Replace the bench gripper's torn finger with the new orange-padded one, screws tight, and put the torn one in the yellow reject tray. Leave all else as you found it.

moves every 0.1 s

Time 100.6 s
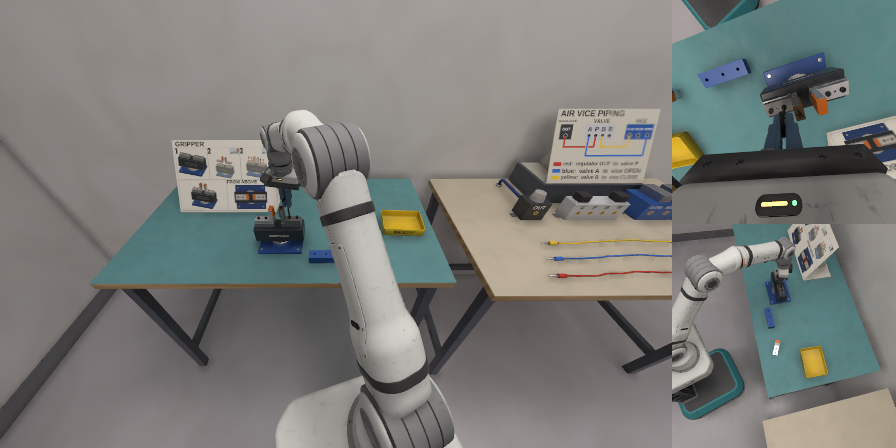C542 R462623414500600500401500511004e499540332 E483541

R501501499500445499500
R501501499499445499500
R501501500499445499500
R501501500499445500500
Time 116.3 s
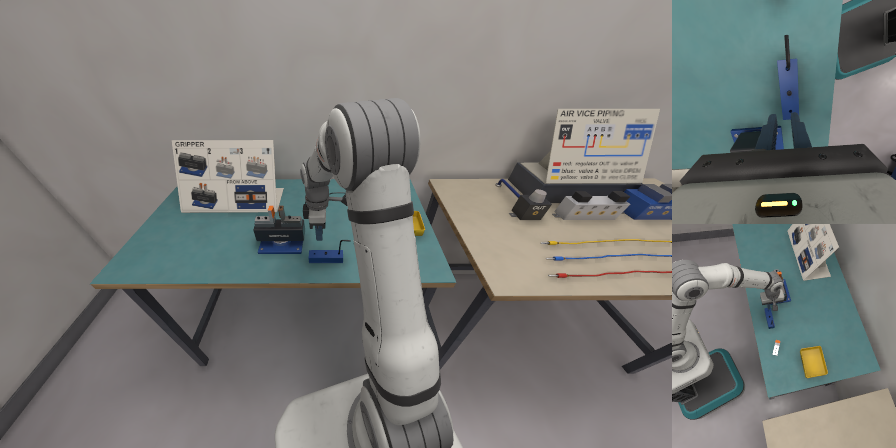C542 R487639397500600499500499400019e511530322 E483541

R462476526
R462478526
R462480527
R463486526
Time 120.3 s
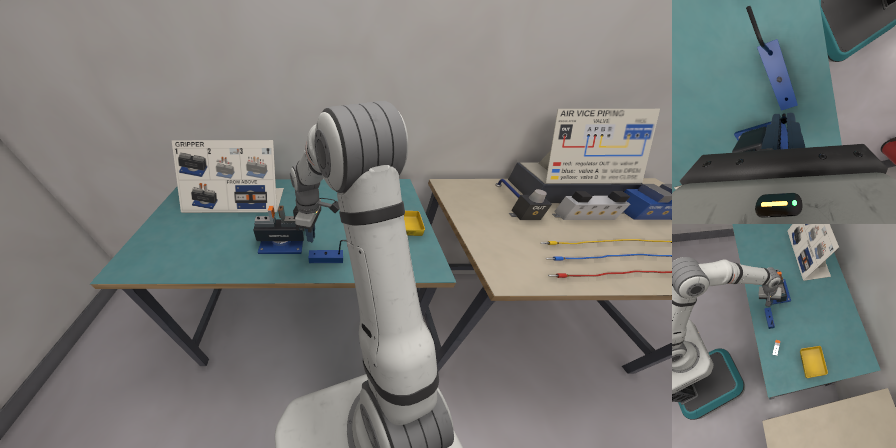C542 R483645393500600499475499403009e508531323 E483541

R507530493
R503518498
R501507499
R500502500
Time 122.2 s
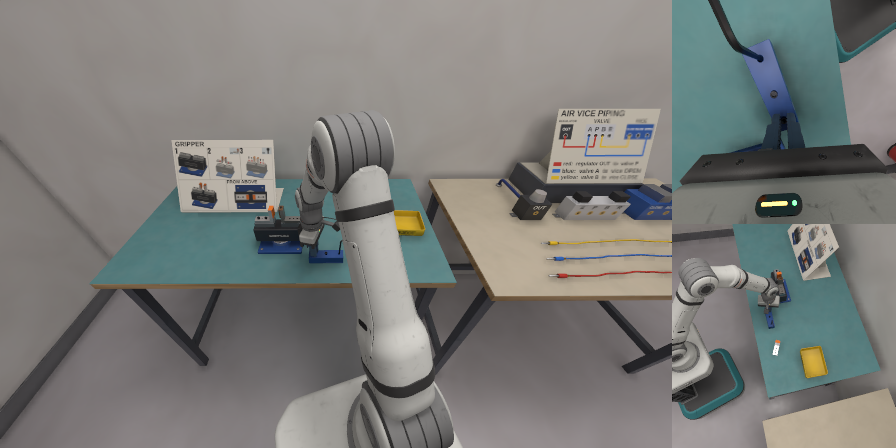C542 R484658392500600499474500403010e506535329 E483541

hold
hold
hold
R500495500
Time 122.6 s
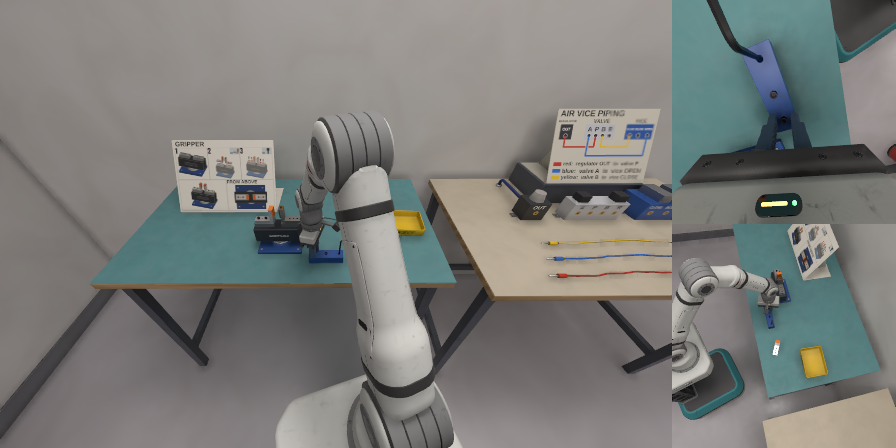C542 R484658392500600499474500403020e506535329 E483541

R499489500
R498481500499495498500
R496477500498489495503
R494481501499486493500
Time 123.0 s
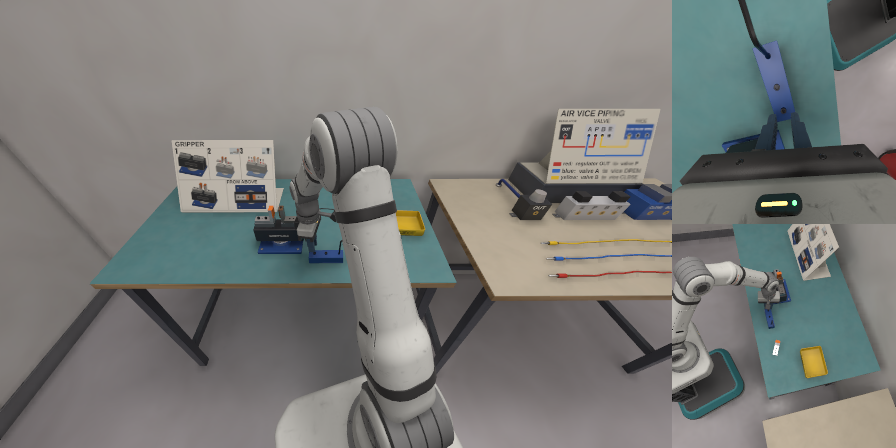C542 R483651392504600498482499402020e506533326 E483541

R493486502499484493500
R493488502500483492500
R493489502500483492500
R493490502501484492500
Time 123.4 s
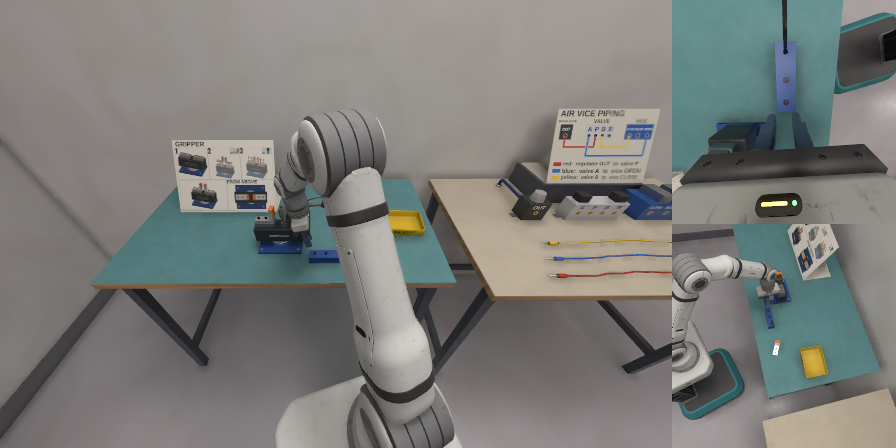C542 R480645393517599501510499400023e503533324 E483541

R493490502501484492500
R493490503502484493500
R493490503502484493500
R493490503502483492500
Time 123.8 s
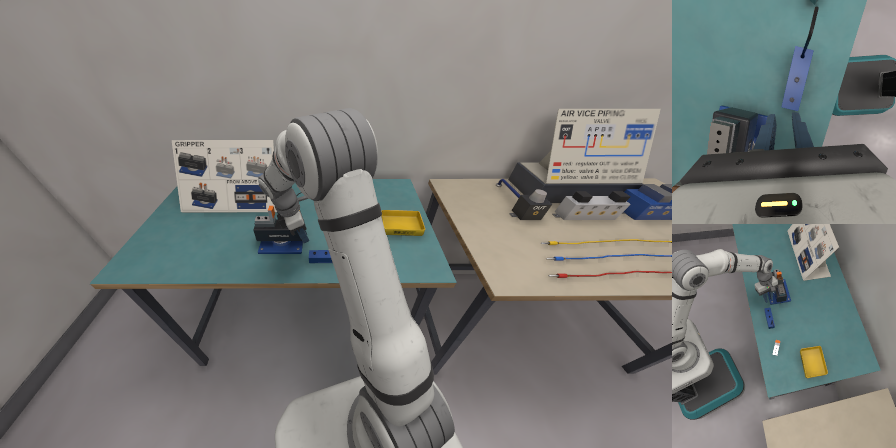C542 R477641395526596508533499406023e499533322 E483541

R492490503503483493500
R492490503504484493500
R493489503504484493500
R492490504504484494500
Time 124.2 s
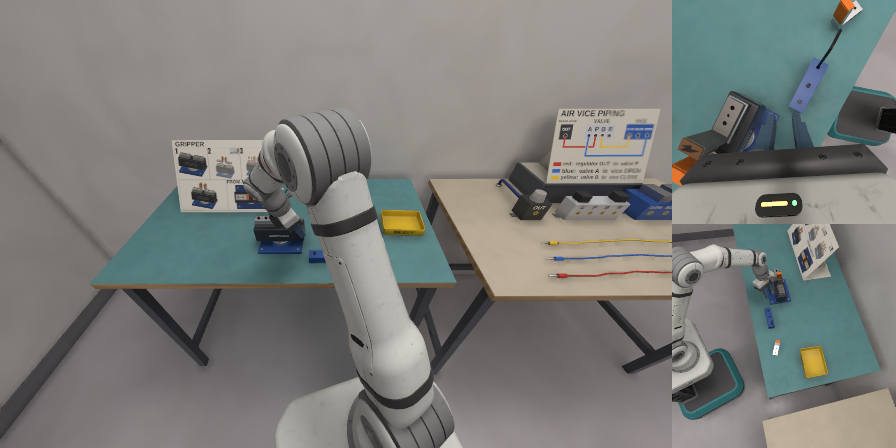C542 R473637396533592521556499417023e497532319 E483541

R491490504505484494500
R491489504505483494500
R491489504505483494500
R491489504506484495500
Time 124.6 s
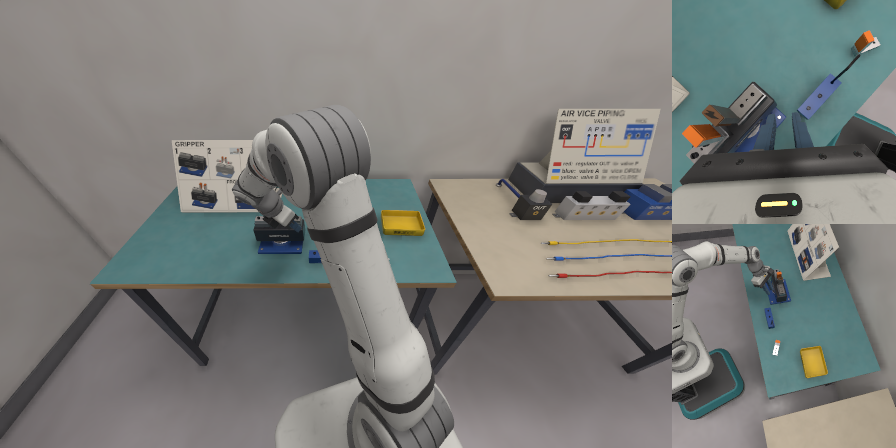C542 R470632398534587536575499433023e496530315 E483541

R491490503506484495500
R490489504506483496500
R490489504507483496500
R490489504507484496500
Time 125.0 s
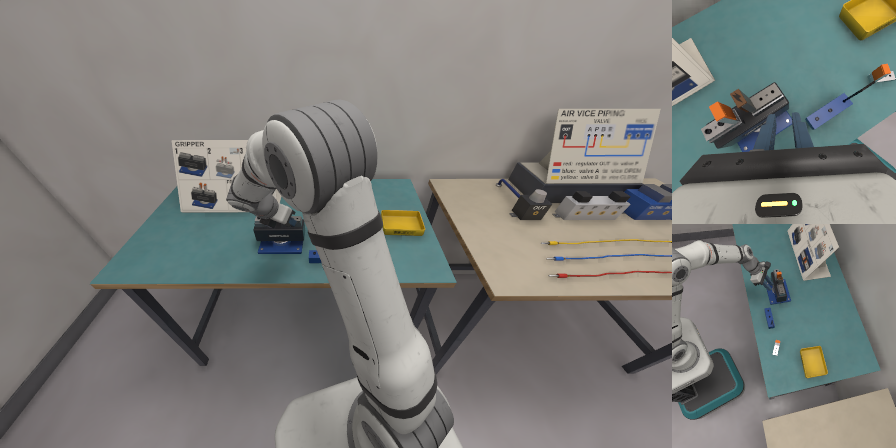C542 R466628400528581552589499454023e497528310 E483541

R490489503507484497500
R489490504507484498500
R490490504508483498500
R489489504508483498500
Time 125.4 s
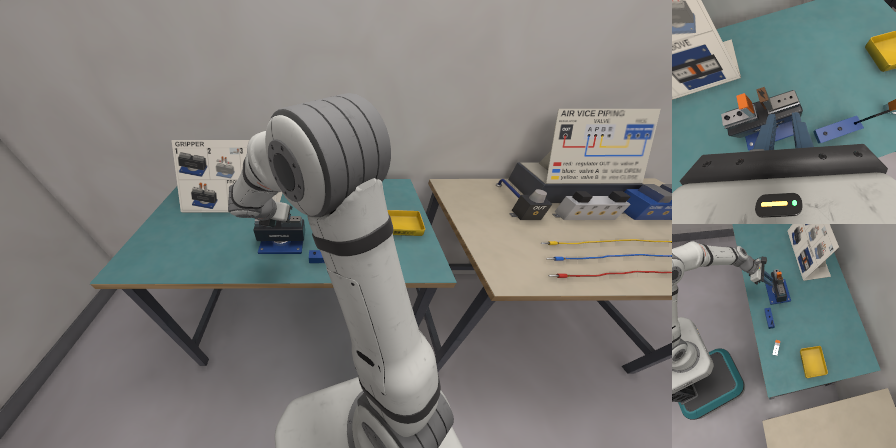C542 R461623402517573566597499477023e499525306 E483541

R489490505508484499500
R489493508507485499500
R490498510506486500500
R494503511504491500500
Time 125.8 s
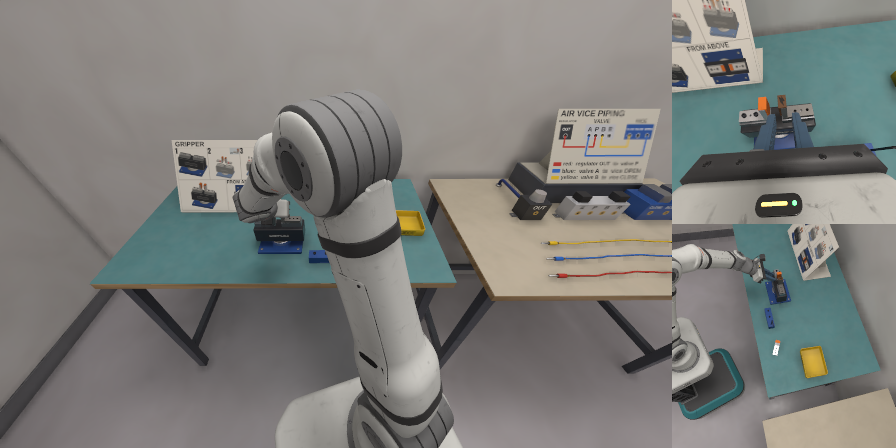C542 R457621406502566575600499498023e501524304 E483541

R498506509
R499505506
hold
R501499500
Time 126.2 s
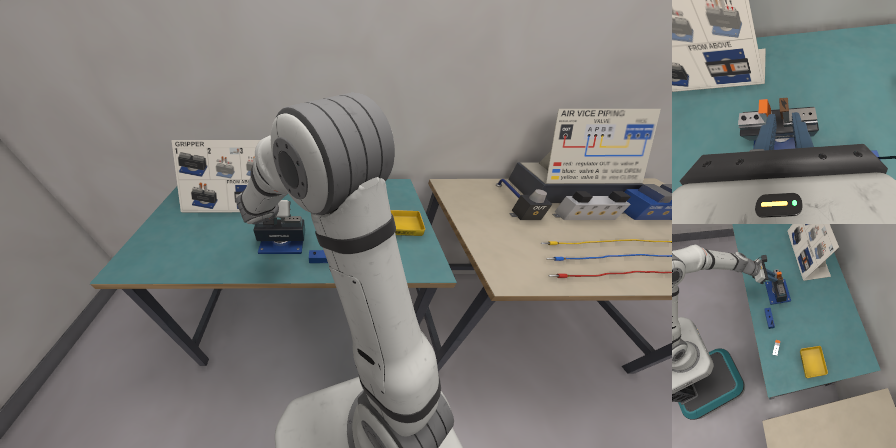C542 R456623408501566575600499499023e500525306 E483541

hold
R500501501
R500505506
R501510512
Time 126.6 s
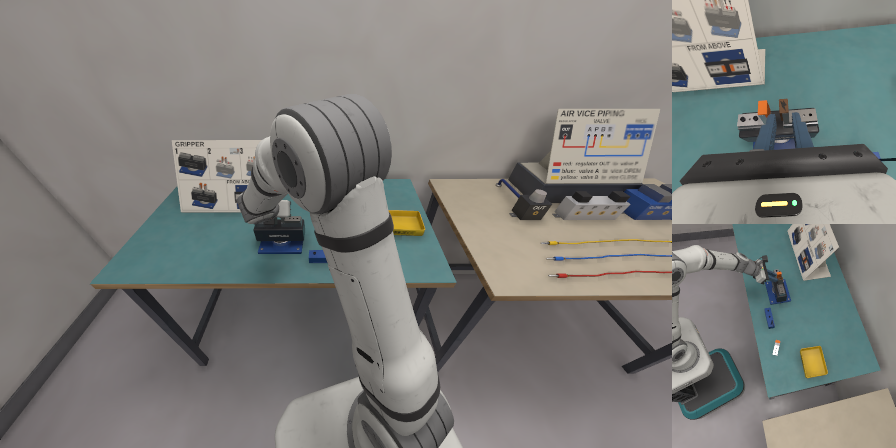C542 R456624410501566575600499499023e499526308 E483541

R500516518
R500518521
R500514517
R500508510
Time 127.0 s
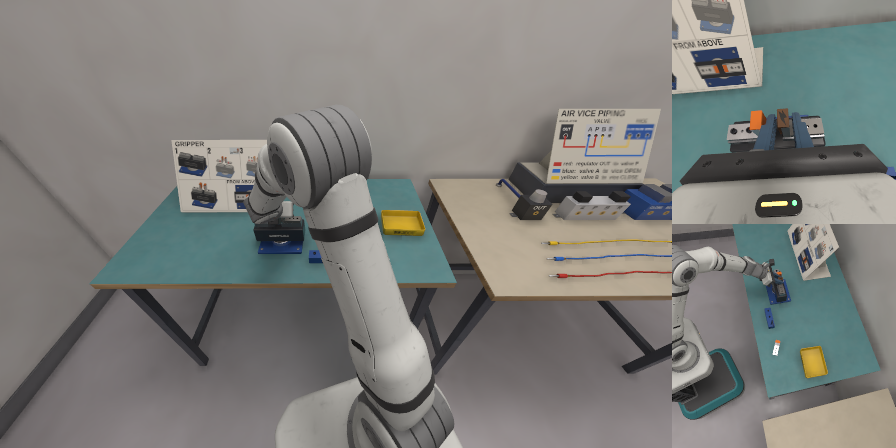C542 R457631417502566575600499499023e496530315 E483541

R500502503
R500501500
R500500500
R500500500500500500477
hold
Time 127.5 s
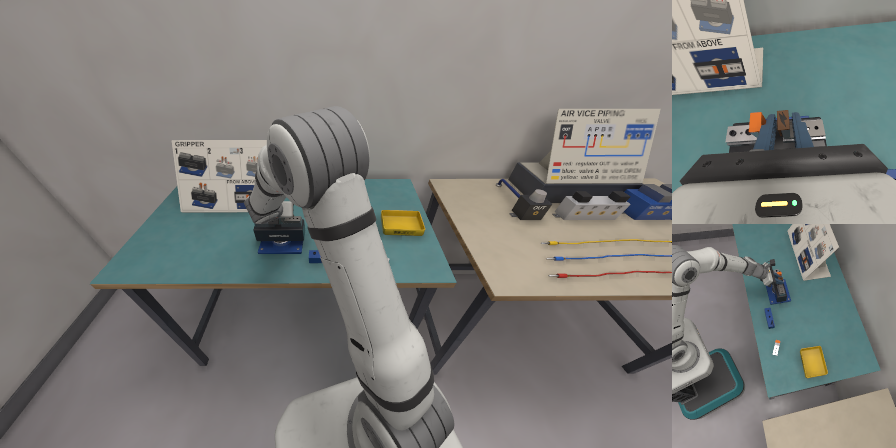C542 R457631418501566575600499499023e496531316 E483541

hold
hold
hold
hold
R500494500
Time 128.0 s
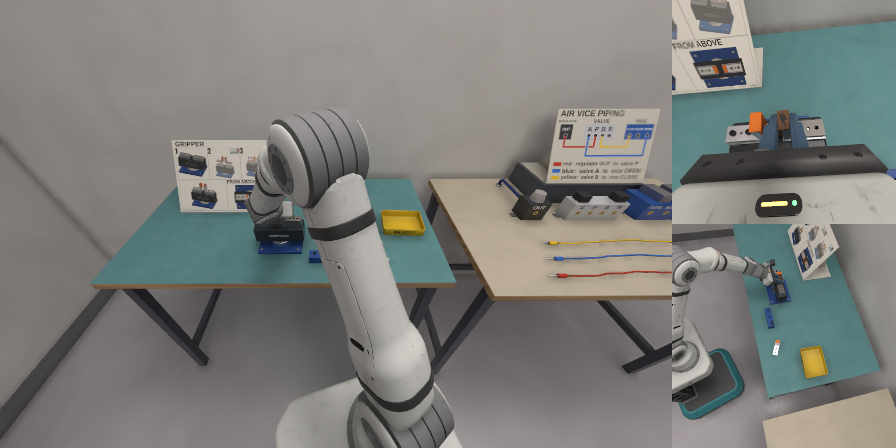C542 R457631418501566575600499499015e496531316 E483541

R503488500500501500500
R517484503500503500500
R533485507500504500500
R546492511500506500500
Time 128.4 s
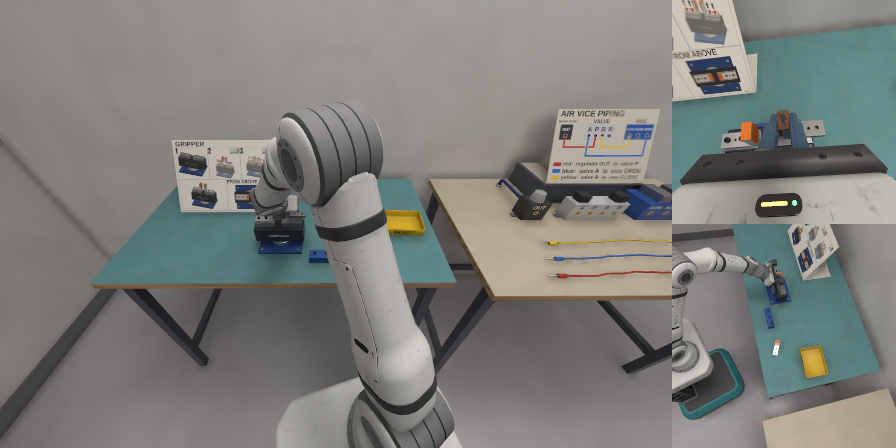C542 R464626419504566575600499496015e500528314 E483541

R551501512500507500500
R553506512500507500500
R554506512500507500500
R553506511500508500500
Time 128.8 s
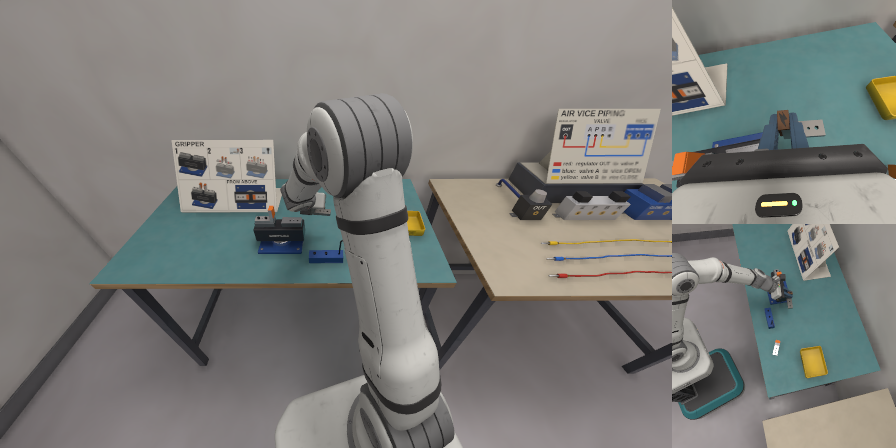C542 R486627424511566574599499486015e508527316 E483541

R553506511501508500500
R553506512501507499500
R553506512500507499500
R553506511500507500500
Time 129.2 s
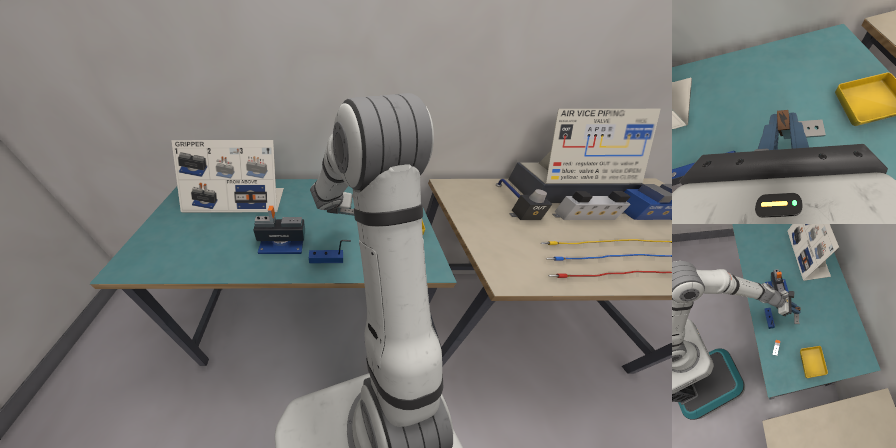C542 R509630429519566573597499475015e514528320 E483541

R553506511500507500500
R553505511500508500500
R552506512500508500500
R553506512500507500500
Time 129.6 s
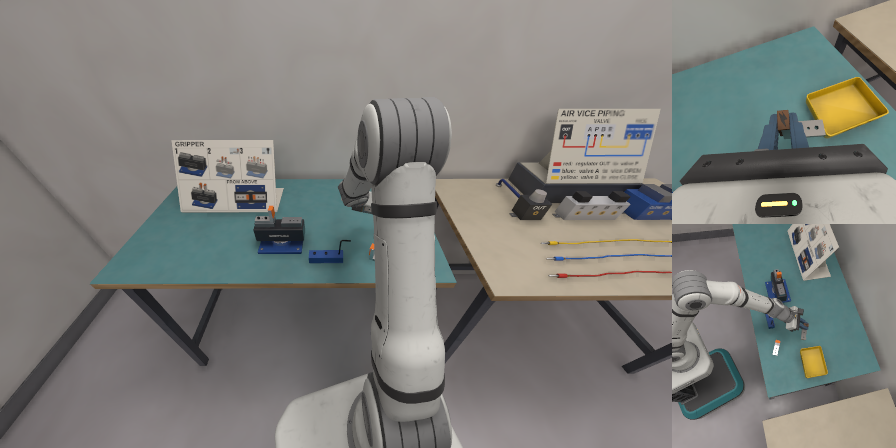C542 R533633434527566570593500464015e522530325 E483541

R553506511500507499500
R553505511500507499500
R551506511500507500500
R549511510500507500500
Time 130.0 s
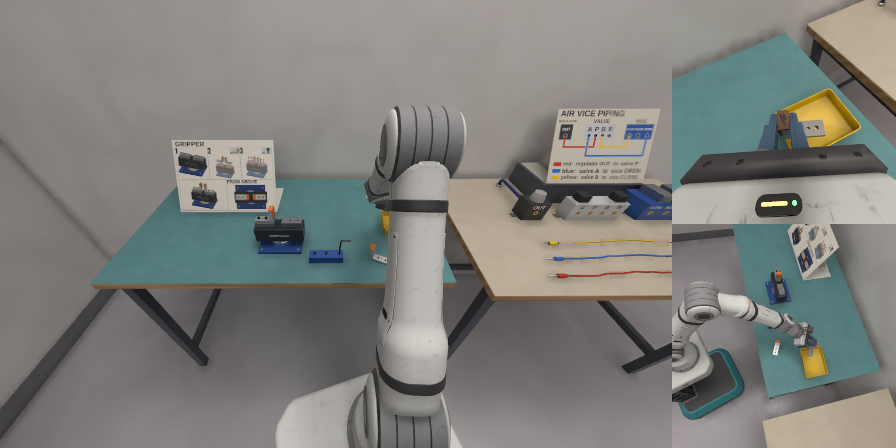C542 R556636438534566567589499455015e530534330 E483541

R543515509501506500500
R525516506
R508513501
R499507499
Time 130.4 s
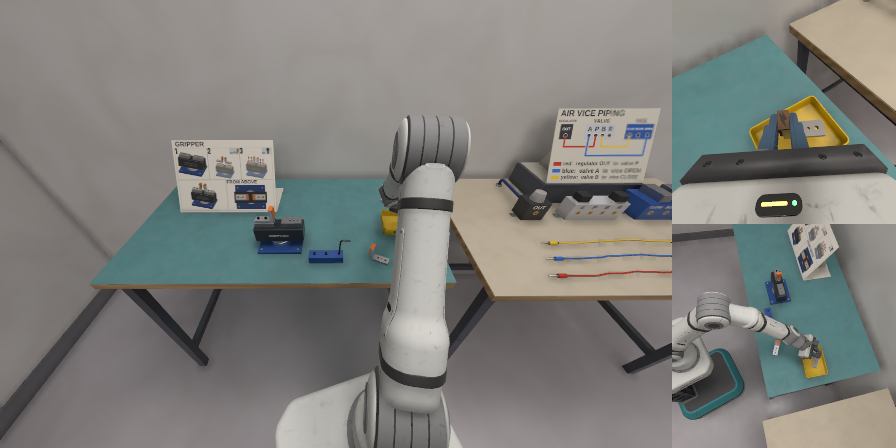C542 R567642441537566565587500451015e535538336 E483541

hold
hold
hold
R499511500
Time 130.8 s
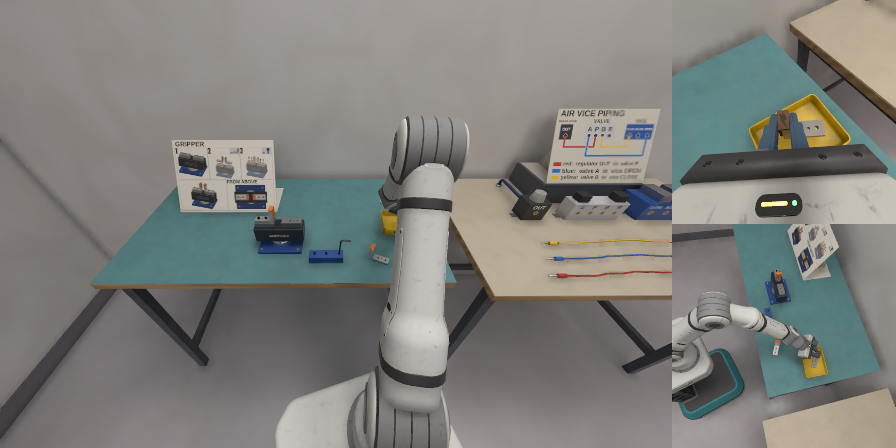C542 R567643441537565566587500451015e535539337 E483541

R499523500
R500528500
R500524500
R500518499
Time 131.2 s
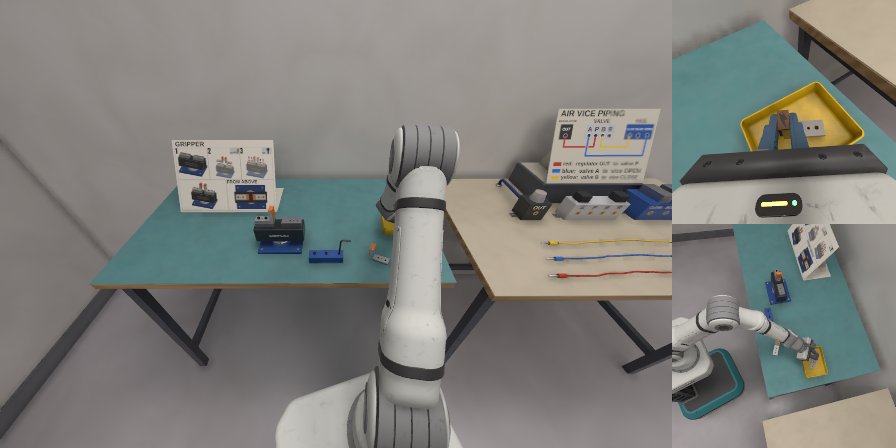C542 R567654441538565566587500450015e536544342 E483541

R500512500500501499514
R500506500
R500501500500500500500
R500500499
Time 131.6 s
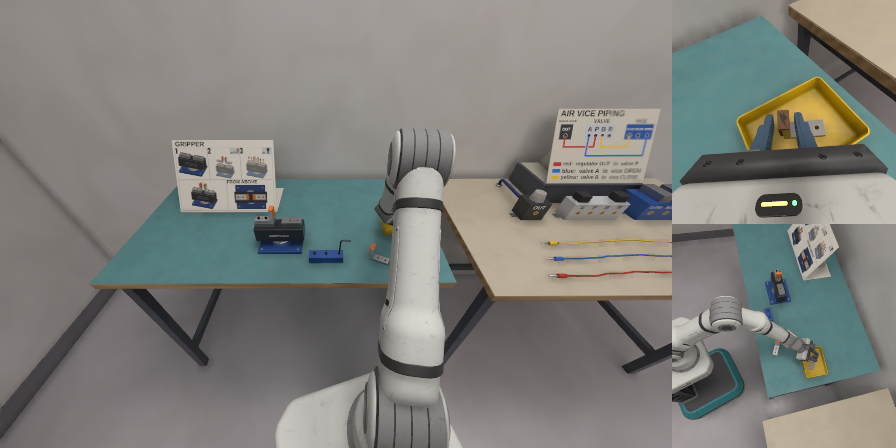C542 R567657441538565565587499450029e536546344 E483541

hold
hold
hold
R497494494
R494488488
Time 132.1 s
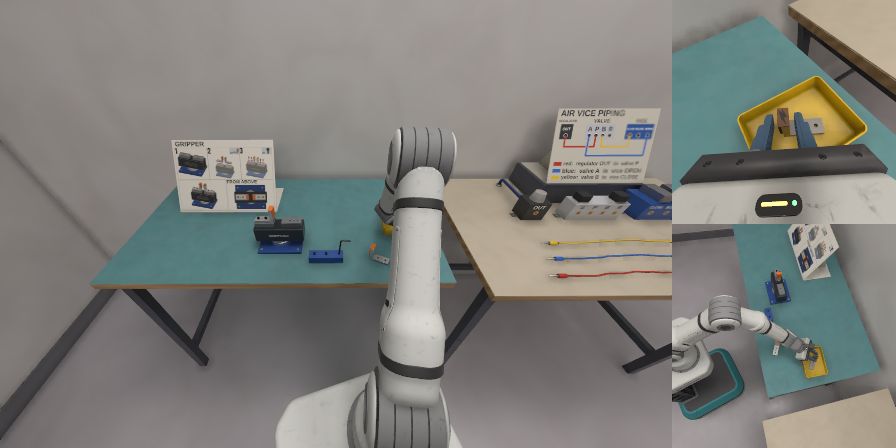C542 R566655439538565565587499450029e536545343 E483541

R492485486
R491486484
R486486477499500501500
R480485467498499501504
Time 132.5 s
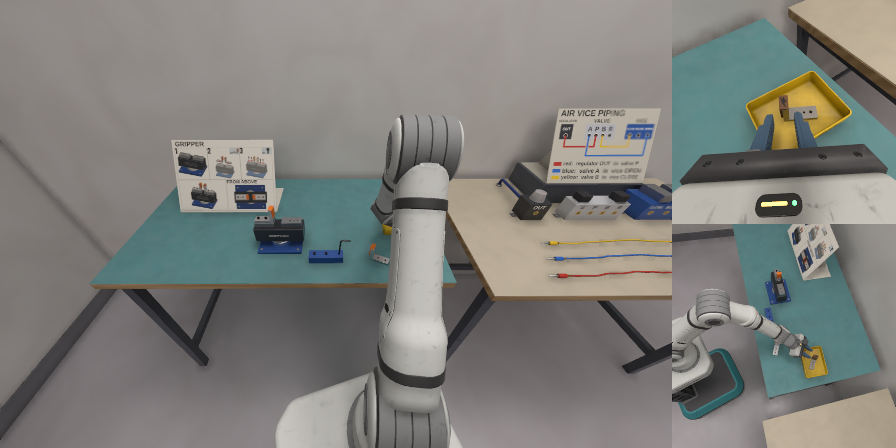C542 R561649430538566565587500450029e533538336 E483541

R476488461497499501500
R475493459497499501500
R474495460497498502500
R474495460497499502500
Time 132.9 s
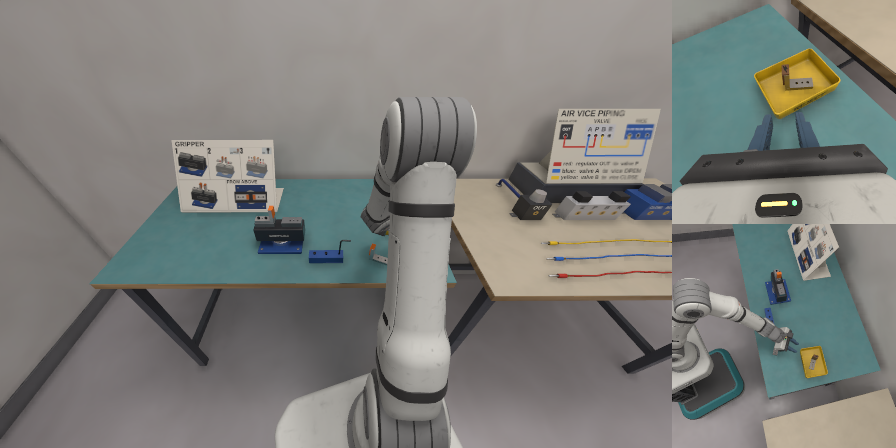C542 R549645413535569563588500452033e528529323 E483541

R473495459496499502500
R473495459496498501500
R474495459497498501500
R475496460497499502500
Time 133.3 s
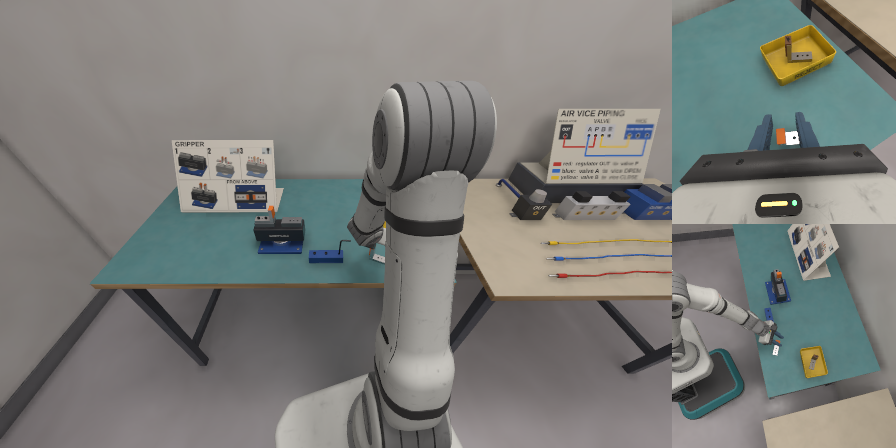C542 R538643395532573561589499454033e524523310 E483541

R476500464496499502500
R480505471497499502500
R490509487498499501500
R499509501
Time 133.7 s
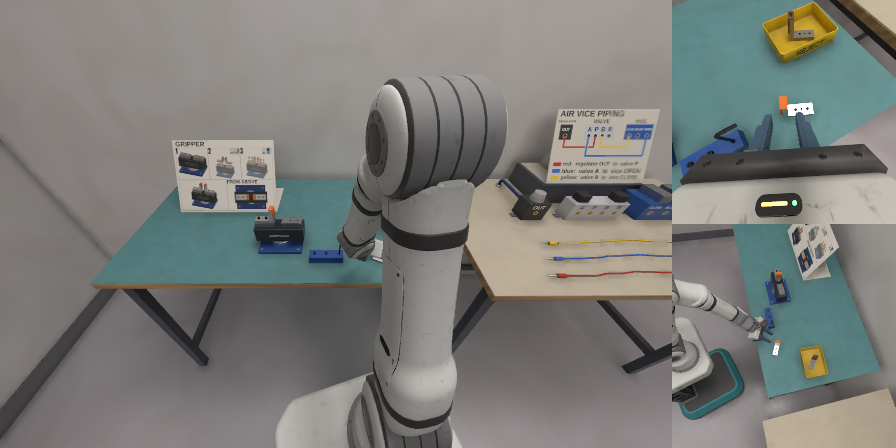C542 R531645386530575559590499456033e521520304 E483541

R502506505
hold
R500500500
hold
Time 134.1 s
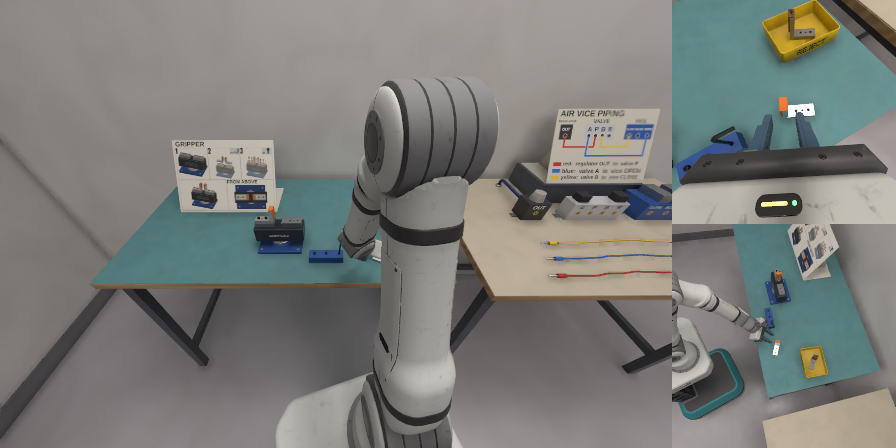C542 R531646387530575559590499456033e521521306 E483541

R500501501
R502505505
R505511509
R506516512
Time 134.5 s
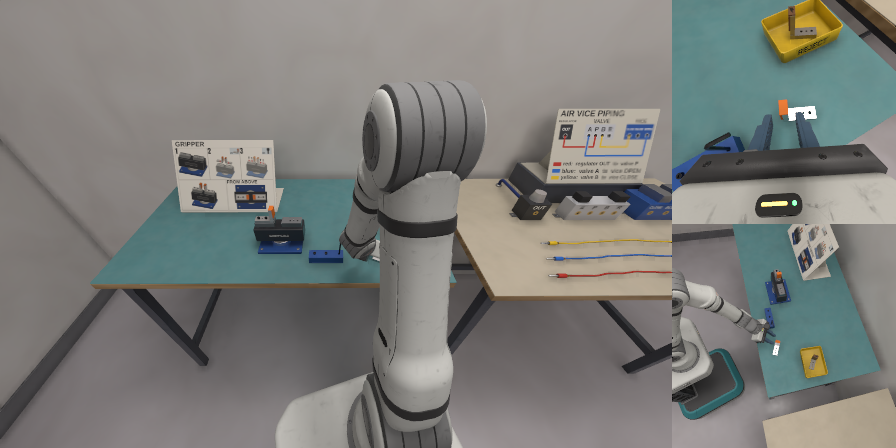C542 R533649390530575558590499456033e521523310 E483541

R506516512500499500500
R505515512
R506515512
R504512510
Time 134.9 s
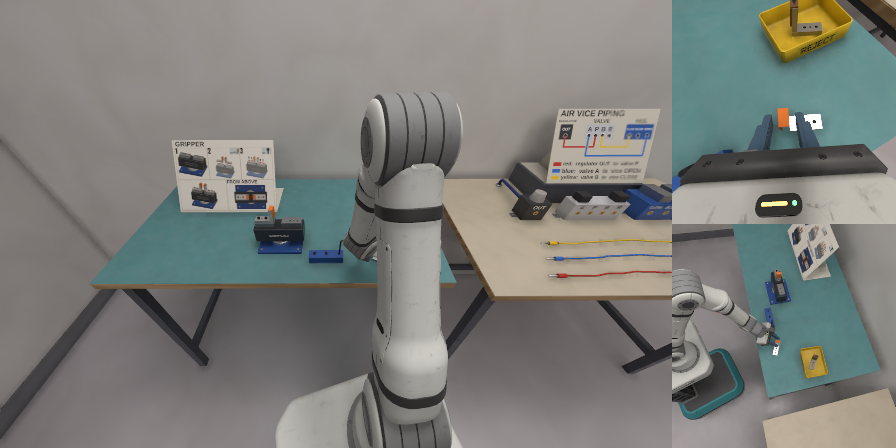C542 R535656395529575559590499457033e522527319 E483541

R503508506
hold
hold
R500500500
R500500500500500500467
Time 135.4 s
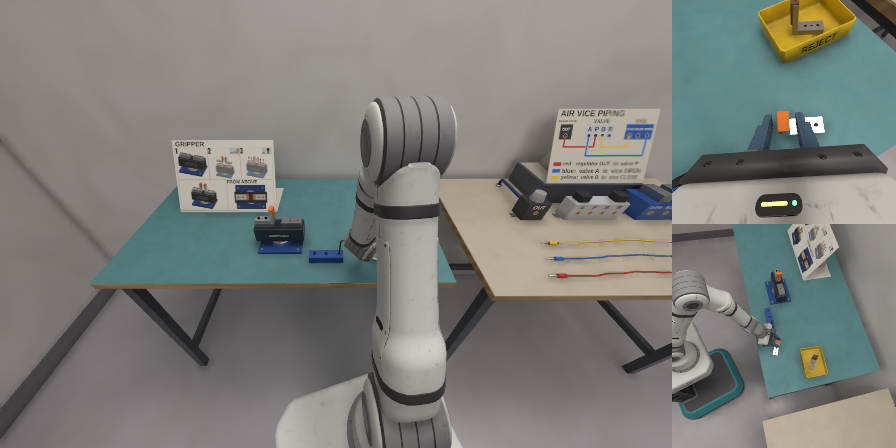C542 R536658396529575559590499457033e522529322 E483541

hold
hold
hold
hold
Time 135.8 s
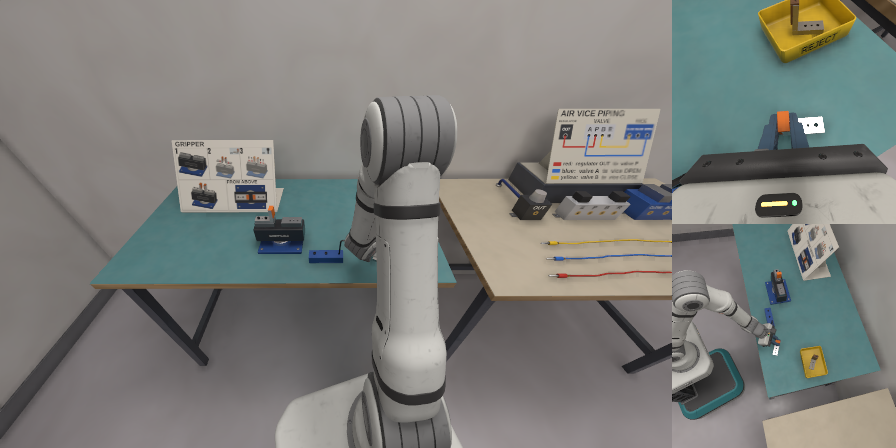C542 R536658396529575559590499457015e522529322 E483541

hold
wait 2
R500492500
R500483500
R500467500
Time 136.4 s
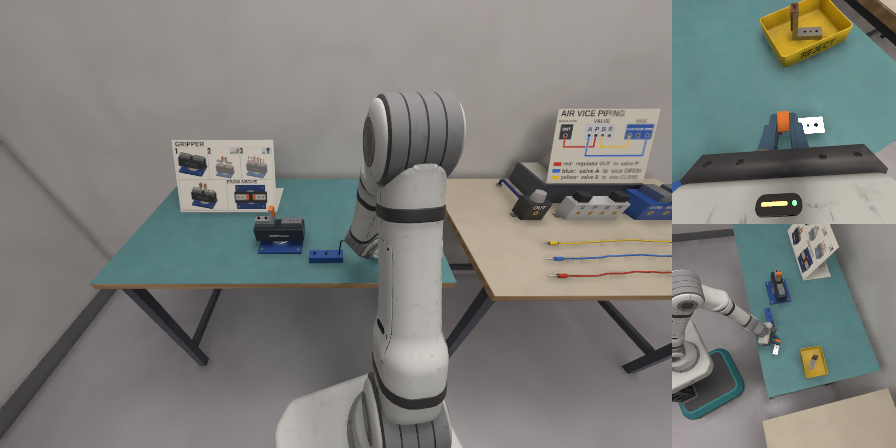C542 R536653396529576559590499456015e522527319 E483541

R499454500
R492450502500499500500
R483454504500498500500
R470464508500495500500
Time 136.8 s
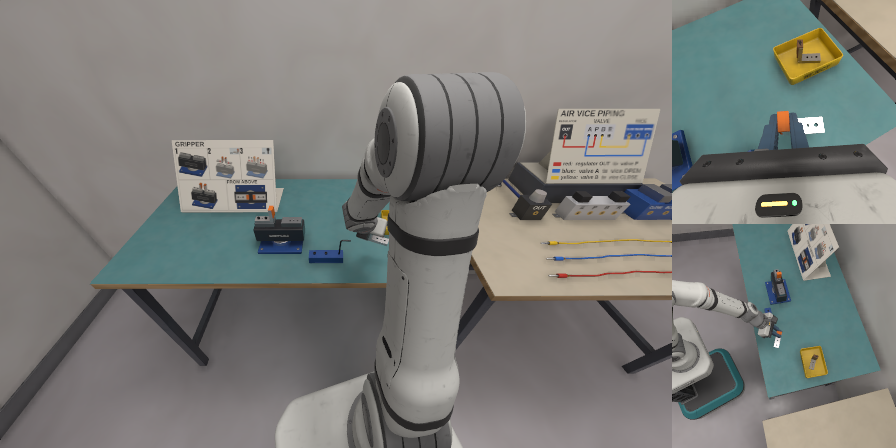C542 R531633397528576559591499458015e523520302 E483541

R458475511500493500500
R452485513500492500500
R449491513500492500500
R449493513500491500500
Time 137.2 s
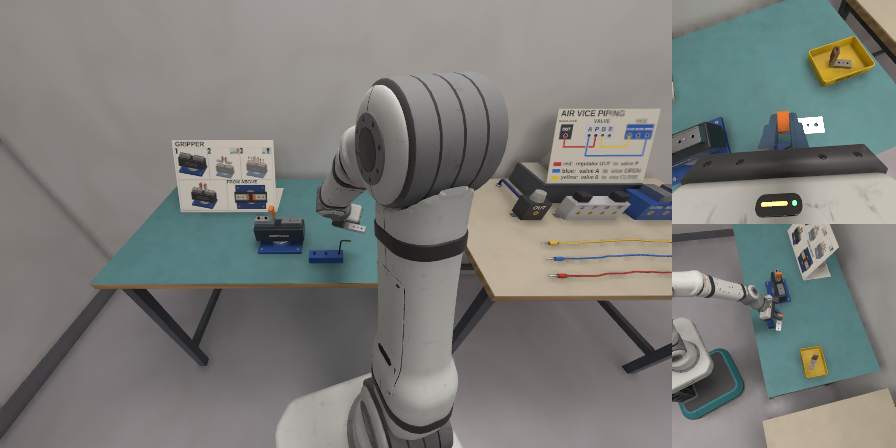C542 R510627403521576562595499469015e519519300 E483541

R449493513500491500500
R449494513500492500500
R448494513500492501500
R448494513500491501500
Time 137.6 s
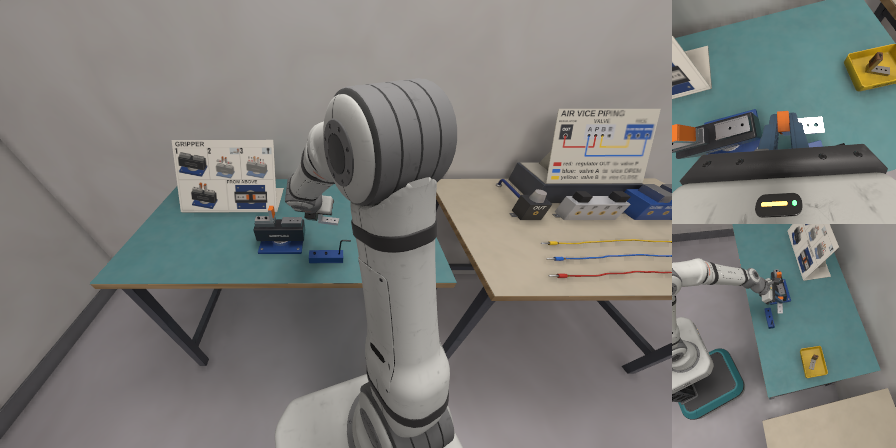C542 R487624409513576564598499481015e512522304 E483541

R449493513500491500500
R449494513500491500500
R449495512501492501500
R452499511501492501500
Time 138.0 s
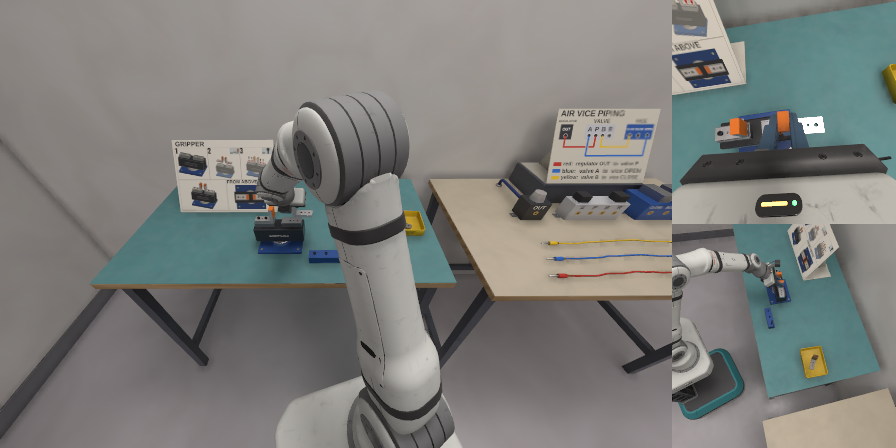C542 R465622415505576565600499494015e504525310 E483541

R459505510500493500500
R475510507500496500500
R492512502
R500507499
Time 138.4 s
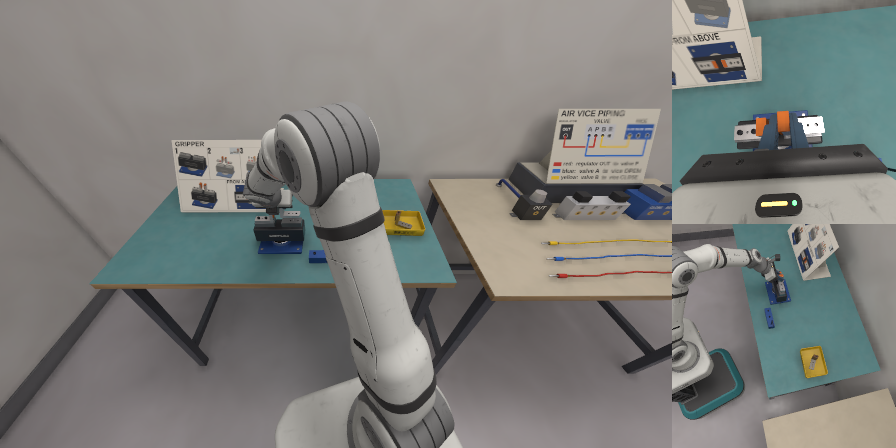C542 R456626417502576565600499499015e498529314 E483541

hold
hold
R501503500
R501506500
R500508500
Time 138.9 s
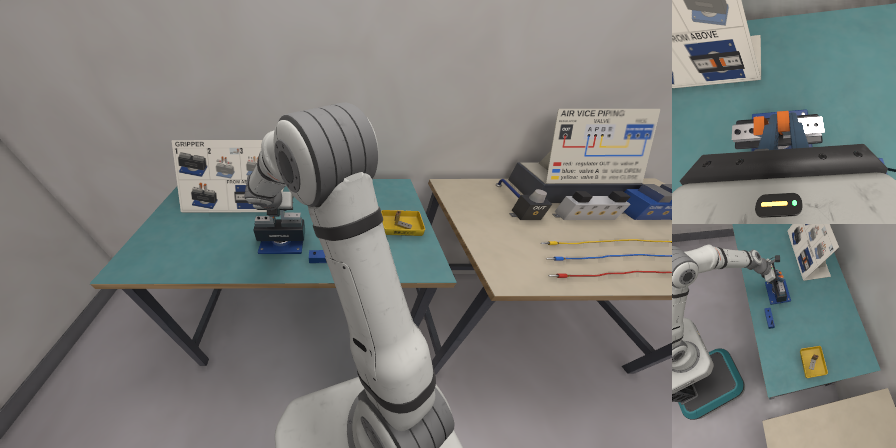C542 R457628417502576565600499499015e498530315 E483541

R500507500
R500506500
R500505500
R500505500
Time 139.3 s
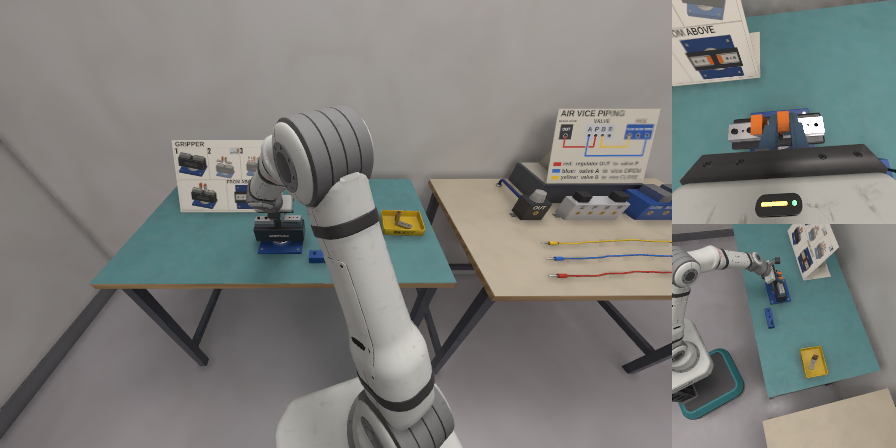C542 R456631417502576565600499499015e497531317 E483541

R500504499
hold
hold
R500503500499499500500
